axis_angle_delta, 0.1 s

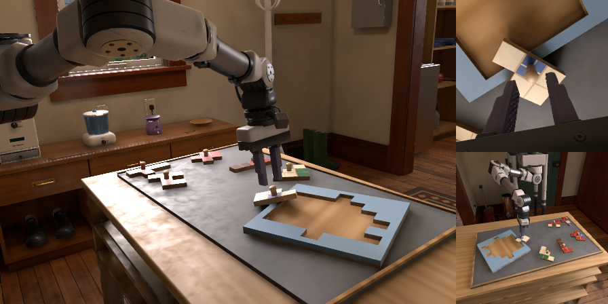R 695 -235 77, 5 -12 -99, -100 -2 -5, 32. Base. Camera 146 -862 382, 55 79 -28, 81 -59 -5

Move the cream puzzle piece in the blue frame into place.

position: 0.0 -0.5 -1.2; rotation: -0.95 -0.33 -0.01 6.1
base: 0.0 0.0 0.0
